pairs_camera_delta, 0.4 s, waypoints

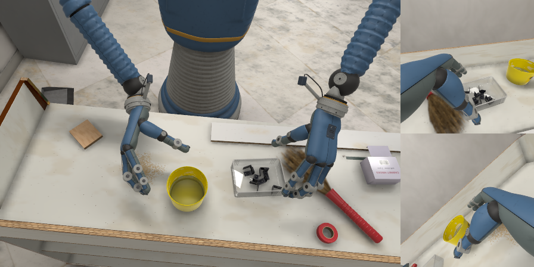R -115 106 905, 72 70 -1, -64 64 -43, 154, tips 26 -17 196, 37 167 198, 7 168 200, -22 168 194. L 272 105 926, -49 53 69, -6 -81 58, 154, tips 26 17 196, 37 -167 198, 7 -168 200, -22 -169 194. Camera 936, 5 -51 -86

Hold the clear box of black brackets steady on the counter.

R: position x=+73 y=+77 z=-2 rotation rx=+0.0 ry=+0.0 rz=+0.0 thumb thumb_x=+0 thumb_y=+0 thumb_z=+0 index index_x=+0 index_y=+0 index_z=+0 middle middle_x=+0 middle_y=+0 middle_z=+0 ring ring_x=+0 ring_y=+0 ring_z=+0 | L: position x=-34 y=+42 z=+45 thumb thumb_x=+0 thumb_y=+0 thumb_z=+0 index index_x=+0 index_y=+0 index_z=+0 middle middle_x=+0 middle_y=+0 middle_z=+0
